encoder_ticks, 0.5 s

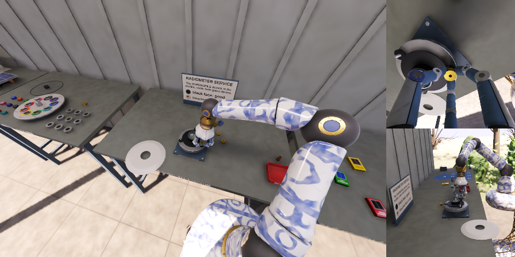R joints 23 47 78 109 -51 63 -122, 433 249 90, 5 10 -99, -96 -27 -8, 18, tips 0 -17 146, 15 8 146, -14 9 146. Torso joints 500. Base. Head 17 48. Camera 15 174 673, 64 19 -74, 29 -96 0
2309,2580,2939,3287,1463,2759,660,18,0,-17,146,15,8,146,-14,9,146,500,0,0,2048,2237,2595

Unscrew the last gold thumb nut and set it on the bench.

2331,2552,2956,3280,1499,2774,689,3,0,-5,140,0,-3,137,-1,-1,138,500,0,0,2048,2235,2595
